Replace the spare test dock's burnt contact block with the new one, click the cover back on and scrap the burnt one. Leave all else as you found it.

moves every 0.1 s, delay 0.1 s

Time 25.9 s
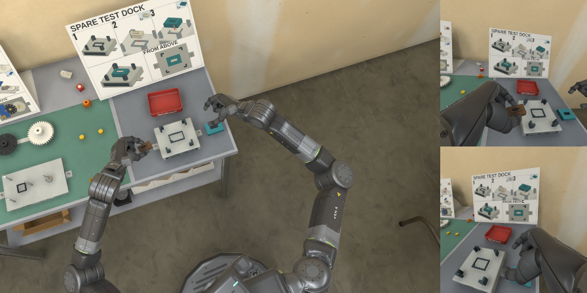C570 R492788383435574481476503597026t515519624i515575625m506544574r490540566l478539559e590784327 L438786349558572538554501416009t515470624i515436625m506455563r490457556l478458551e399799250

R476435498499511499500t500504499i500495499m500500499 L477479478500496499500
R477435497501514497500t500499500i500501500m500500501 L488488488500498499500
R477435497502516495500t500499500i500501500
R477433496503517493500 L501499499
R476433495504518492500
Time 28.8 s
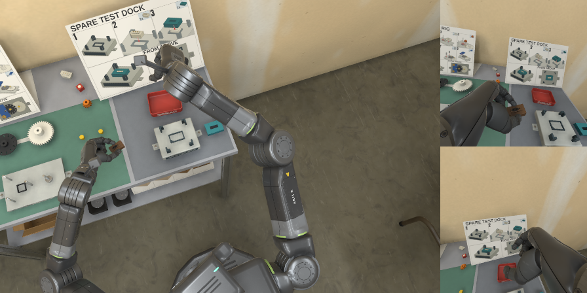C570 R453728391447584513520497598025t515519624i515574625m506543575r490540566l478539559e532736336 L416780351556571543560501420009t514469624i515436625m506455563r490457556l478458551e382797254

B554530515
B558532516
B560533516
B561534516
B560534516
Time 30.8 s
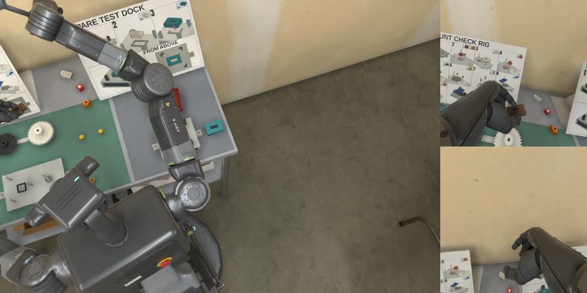C570 R371728426446584506507498600025t515519624i515574625m506543575r490540566l478539559e457736380 L339781382551571549569501428009t514469624i515436625m506455563r490457556l478458551e317797280

hold
hold
hold
R496512501
R491526501500501500500
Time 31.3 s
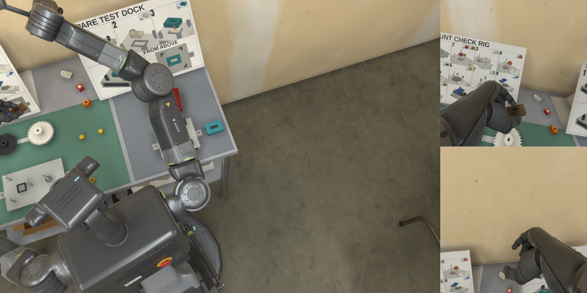C570 R370729426446584506508497600025t515519624i515574625m506543575r490540566l478539559e457737381 L339780382551571549569501428009t514469624i515436625m506455563r490457556l478458551e317797280

R485544503501503501500
R481553504502504501500
R478561504503504502500
R477562504503504502500
R478558504503505502500
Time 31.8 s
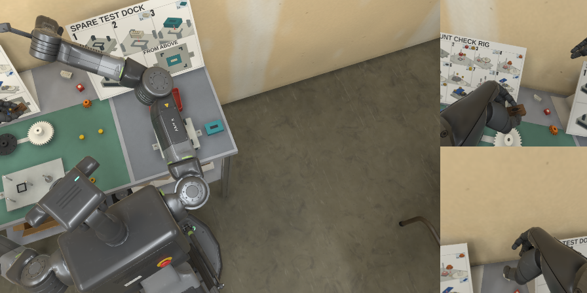C570 R360756428445582512514494599025t515519624i515574625m506543575r490540566l478539559e455751385 L339781382551571549569501428009t514469624i515436625m506455563r490457556l478458551e317797280

R479555504502505502500
R481549503501504501500e484528497
R483547504500504500500e482527494
R485544505500504499500e483520493
R488542507499504498500e485510492
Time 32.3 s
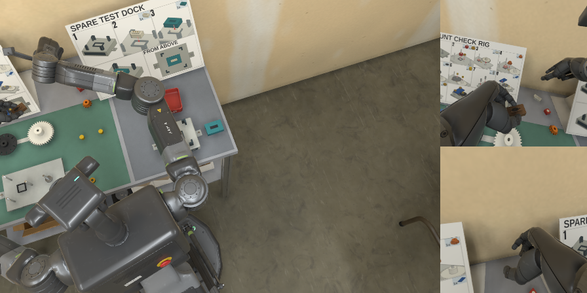C570 R350782431445582518521493598025t515519624i515574625m506543575r490540566l478539559e447764383 L339780382551571549569501428009t514469624i515436625m506455563r490457556l478458551e317797280

R495543509498503497500e488510494
R502541511496503496500
R512538512495503496500
R518534513494503496500
R518529511496502497500
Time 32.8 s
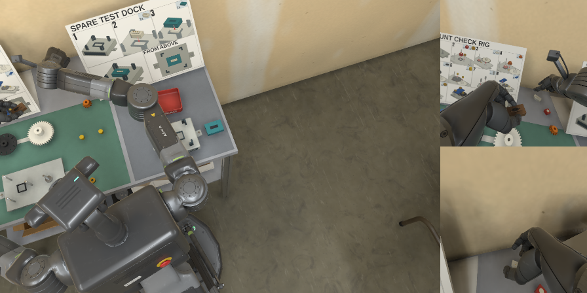C570 R352802436452586515526498597025t515519624i515574625m506543575r490540566l478539559e445770382 L339781382551571549569501428009t514469624i515436625m506455563r490457556l478458551e317797280

R514526506497501498500
R508525502
R505522501
R503513500
hold
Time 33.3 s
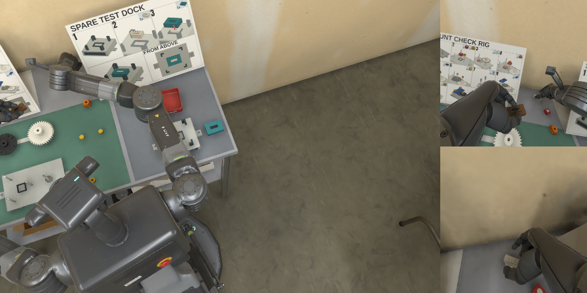C570 R356814438454588513527500596025t515519624i515574625m506543575r490540566l478539559e447776383 L339781382551571549569501428009t514469624i515436625m506455563r490457556l478458551e317797280

R501498499
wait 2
R503503499500499500500
R504508499
R504512499
R502512499
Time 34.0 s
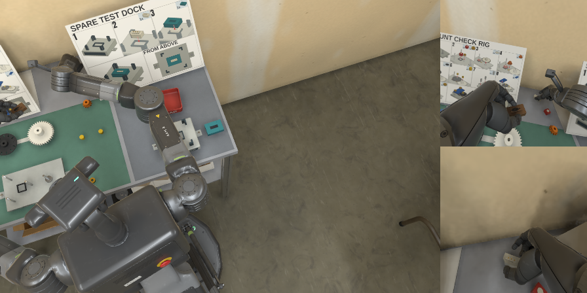C570 R356817438453588512526500597025t515519624i515574625m506543575r490540566l478539559e448777383 L339781382551571549569501428009t514469624i515436625m506455563r490457556l478458551e317797280

R502510500
R501506500
hold
hold
hold
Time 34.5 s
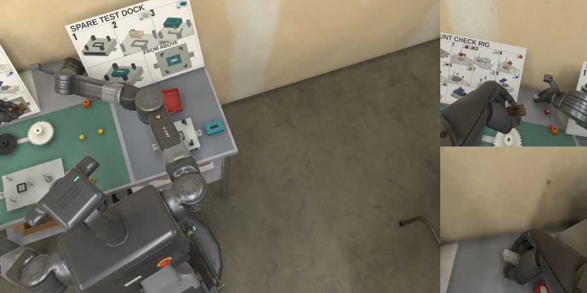C570 R356821438453588512526500597025t515519624i515574625m506543575r490540566l478539559e448779383 L339781382551571549569501428009t514469624i515436625m506455563r490457556l478458551e317797280

Rt500505500i500496500
hold
Ri500496500
Rt500504500i500496500
Rt500503500i500496500
Rt500503500i500496500
